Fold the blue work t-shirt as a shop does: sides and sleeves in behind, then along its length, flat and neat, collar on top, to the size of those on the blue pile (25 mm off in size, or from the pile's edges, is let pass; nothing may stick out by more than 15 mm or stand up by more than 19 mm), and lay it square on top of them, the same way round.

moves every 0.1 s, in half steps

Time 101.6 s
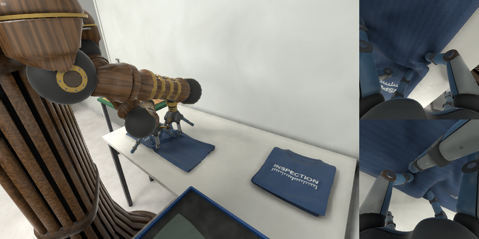C528 R477670519500600500450500587053t500466679i643500660m500539678r354500657e502562425 L444670486500600500549500413054t500536679i646500658m500463679r354500658e457573387

Rt500504500m500497501 Lt500496500m500504500
Rt500504500m500497501 Lt500496500m500504500
Rt500504500m500496500 Lt500496500m500504500
Rt500504500m500495500 Lt500496500m500504500
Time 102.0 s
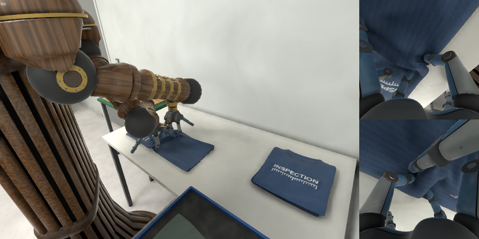C528 R477670519500600500450500587043t500472679i643500660m500535679r354500657e502562425 L444670486500600500549500413044t500531679i646500658m500467679r354500658e457573387

Rt500504500m500495500 Lt500496500m500504500
Rt500504500 Lt500496500m500504500
Rt500504500m500496500 Lt500496500m500504500
Rt500504500m500496500 Lt500496500m500504500
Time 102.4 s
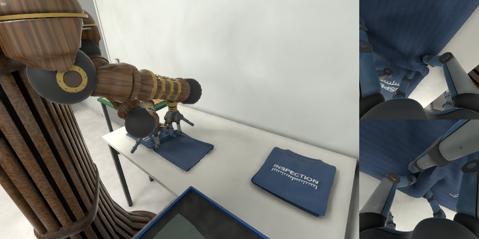C528 R477670519500600500450500587034t500477679i643500660m500530679r354500657e502562425 L444670486500600500549500413035t500526678i646500658m500471679r354500658e457573387

Rt500504500m500496500 Lt500496500m500504500
Rt500504500m500496500 Lt500496500m500504500
Rt500504500m500496500 Lt500496500m500504500
Rt500504500m500496500 Lt500496500m500504500
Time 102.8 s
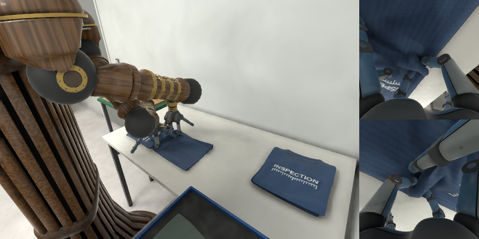C528 R477670519500600500450500587025t500481679i643500660m500526679r354500657e502562425 L444670486500600500549500413026t500521678i646500658m500475679r354500658e457573387

Rt500504500m500496500 Lt500496500m500504500
Rt500505500m500496500 Lt500496500m500505500
Rt500505500m499495500 Lt500496500
Rt500505500 Lt500496500m500505500
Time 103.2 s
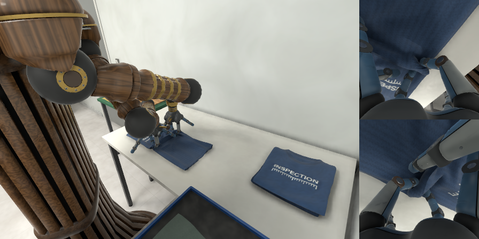C528 R477670519500600500450500587017t500486679i643500660m500523679r354500657e502562425 L444670486500600500549500413017t500516678i646500658m500479679r354500658e457573387

Rt500505500m500495500 Lt500496500m500505500
Rt500502500m500494500 Lt500496500m500505500
Rt500500499 Lt500496501m500505500
Rt500505497m500494497 Lt500495500m500503500
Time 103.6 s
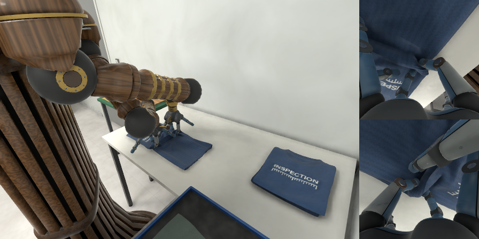C528 R477669519500600500450500587012t500488680i643500660m500520680r354500657e502562425 L444669486500600500549500413011t500513679i646500658m500483679r354500658e457573386

Rt500515492i499500500m500482489r503500503 Lt500497498m500506497
Rt500523487i496500503m500472481r507500506 Lt500487492i496500503m500520489r503500503
Rt500524485i493500506m500469478r509500507 Lt500480487i493500506m500531480r507500506
Ri494500505r508500507 Lt500477485i492500506m499535476r508500506
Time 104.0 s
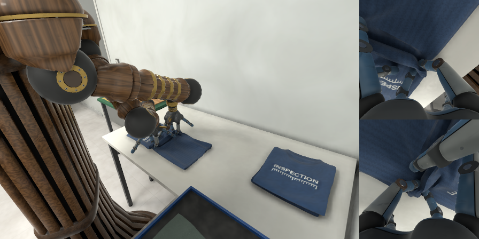C528 R477670519500600500450500587004t500493678i636500666m500516678r360500662e502562425 L444670486500600500549500413005t500510678i643500660m501485679r356500660e457573387

Ri495500504r508500506 Li492500506r508500506
Ri495500503r508500506 Li492500506m499533477r508500506
Rr508500506 Li492500505r508500506
Ri498500501r508500505 Li492500505r508500505
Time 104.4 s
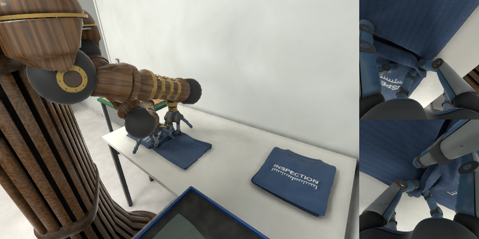C528 R477670519500600500451500587004t500493678i630500670m500516678r369500669e502562425 L444670486500600500549500413004t500510678i633500667m501486678r366500667e457573387

Ri494500503r505500503 Li492500505r508500505
Ri493500504r501500501 Li492500505r508500505
Ri493500504r503500501 Li492500505r508500505
Ri494500503 Li491500504r507500504
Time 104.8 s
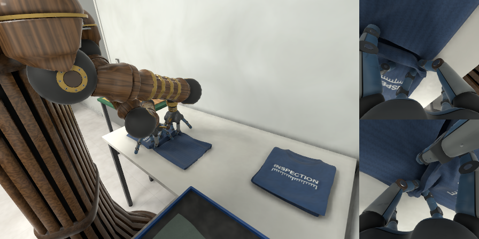C528 R477670519500600500451500587004t500493678i624500674m500516678r373500672e502562425 L444670486500600500549500413004t500510678i624500673m501486678r376500674e457573387

Ri495500502r502500501 Li493500503r504500502
Rr504500502 Li494500503
Ri496500502r505500502 Lr502500500
Ri496500502r504500502 Lr502500501
